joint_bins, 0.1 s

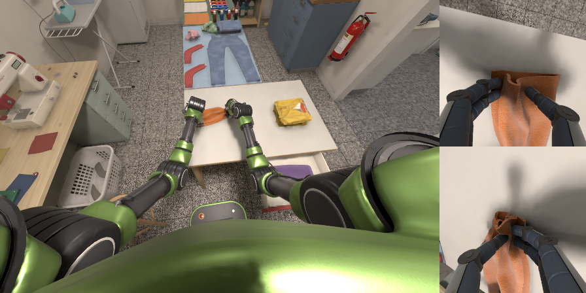R joints -3 15 85 17 -39 161, 702 -158 843, 36 9 -93, -89 -24 -38, 5, tips 0 -16 147, 12 6 147, -12 7 148. L joints -21 28 72 -19 -61 -152, 680 31 840, 5 0 -100, 100 7 5, 39, tips 0 29 146, 12 -28 146, -12 -27 146. Torso joints 613. Base. Head -9 63. Camera 95 -10 1599, 45 -7 -89, -15 -99 0

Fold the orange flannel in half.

128 128 128 128 128 128 0 128 132 126 128 126 126 128 126 127 128 128 128 128 128 128 82 128 128 128 128 128 128 128 128 128 128 128 128 128 128 128
